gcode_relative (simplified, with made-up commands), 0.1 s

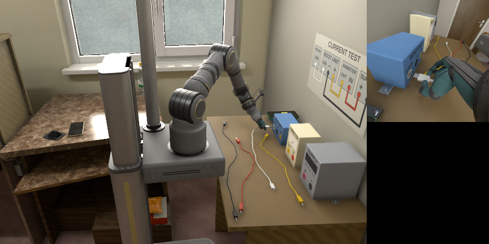R 442 230 25, 54 -15 -83, -23 -97 2, 6, tips 15 25 90, 15 51 92, 5 38 53. Base. Camera -45 -901 693, 9 88 -47, 99 -11 -3

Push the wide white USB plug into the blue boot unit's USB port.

G91 G1 X3.6 Y-1.0 Z0.4 A0.5 B0.5 C-0.5 S0.0
